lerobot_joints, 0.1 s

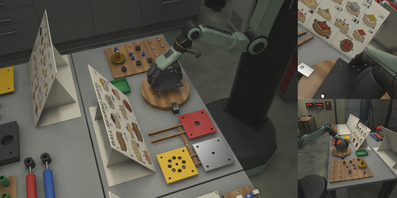R joints 35 -2 118 6 -80 -3, 489 -228 75, 3 6 -100, 87 -50 -1, 115, tips 19 -14 147, 27 131 146, 5 129 148, -16 129 144. Torso joints 710. Base. Camera 1275 382 1071, -49 -45 -75, -67 75 -2
{"j1.pos": 34.7, "j2.pos": -1.5, "j3.pos": 118.2, "j4.pos": 6.1, "j5.pos": -80.5, "j6.pos": -2.7, "grip.pos": 100, "thumb_x.pos": 19.2, "thumb_y.pos": -13.6, "thumb_z.pos": 146.6, "index_x.pos": 27.4, "index_y.pos": 130.6, "index_z.pos": 146.3, "middle_x.pos": 5.2, "middle_y.pos": 129.0, "middle_z.pos": 147.6, "ring_x.pos": -16.2, "ring_y.pos": 129.4, "ring_z.pos": 144.4, "t1.pos": 710.3, "forward.pos": 0.0, "left.pos": 0.0, "turn_left.pos": 0.0}

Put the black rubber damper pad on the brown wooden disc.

{"j1.pos": 34.8, "j2.pos": -1.8, "j3.pos": 117.4, "j4.pos": 6.5, "j5.pos": -79.4, "j6.pos": -2.9, "grip.pos": 95, "thumb_x.pos": 17.1, "thumb_y.pos": 20.5, "thumb_z.pos": 149.6, "index_x.pos": 27.0, "index_y.pos": 107.3, "index_z.pos": 152.0, "middle_x.pos": 4.9, "middle_y.pos": 118.0, "middle_z.pos": 149.3, "ring_x.pos": -15.2, "ring_y.pos": 118.4, "ring_z.pos": 147.3, "t1.pos": 710.3, "forward.pos": 0.1, "left.pos": 0.0, "turn_left.pos": 0.0}
